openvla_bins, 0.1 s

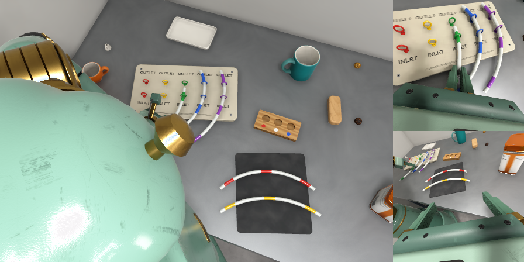R 312 350 746, -9 -55 83, 100 -4 8, 110. L -78 -35 1032, 36 -20 91, 84 49 -23, 8. Base. Camera 1823, -4 -38 -92

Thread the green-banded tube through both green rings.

128 128 128 128 128 128 255 130 124 130 127 126 123 1 128 128 128
